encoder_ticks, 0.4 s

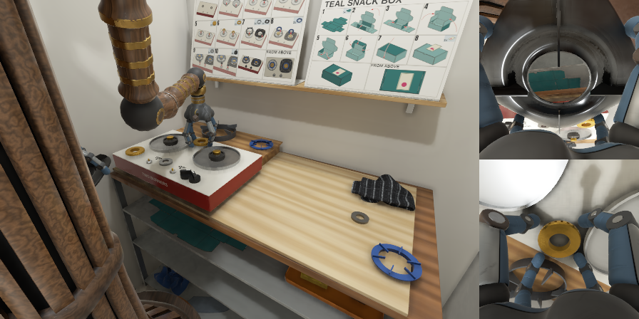R joints -47 19 52 87 -15 -98 -59, 636 -167 915, 1 0 -100, 60 80 0, 94, tips 0 -57 178, 57 0 178, 0 56 179, -56 0 179. L joints -5 -49 -6 138 0 -80 -71, 220 166 944, 14 -10 -98, -17 98 -13, 195, tips 0 126 167, 127 0 167, 0 -127 167, -127 0 167. Torso joints 615. Base. Camera -374 -473 1362, 88 11 -47, 12 -99 -1
1509,2265,2644,3034,1877,934,1380,94,0,-57,178,57,0,178,0,56,179,-56,0,179,1991,1492,1976,3620,2045,1133,1241,195,0,126,167,127,0,167,0,-127,167,-127,0,167,615,0,0,2048

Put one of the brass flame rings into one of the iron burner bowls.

1509,2265,2644,3034,1878,934,1380,83,0,-52,178,51,0,178,0,50,179,-49,0,179,1991,1492,1976,3621,2045,1132,1241,195,-6,84,178,60,-1,180,1,-61,180,-64,0,179,615,0,0,2048
